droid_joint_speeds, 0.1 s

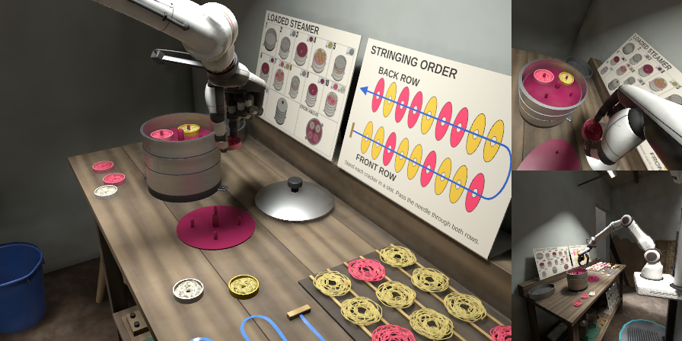R joints 19 29 90 29 51 -91, 718 -97 184, 0 0 -100, 84 54 0, 30, tips 21 31 176, 21 101 178, 9 64 89, -14 60 80, -31 60 72. Torso joints 527. Base. Camera 97 -898 613, 59 67 -45, 75 -66 -1

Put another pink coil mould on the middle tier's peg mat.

[-0.36, -0.15, 0.09, -0.07, -0.20, 0.47, 0.89, 0.000, 0.000, 0.000, 0.000, 0.000, 0.000, 0.000, 0.000, 0.000, 0.000, 0.000, 0.000, 0.000, 0.000, 0.000, 0.000, 0.000, 0.000, 0.00]
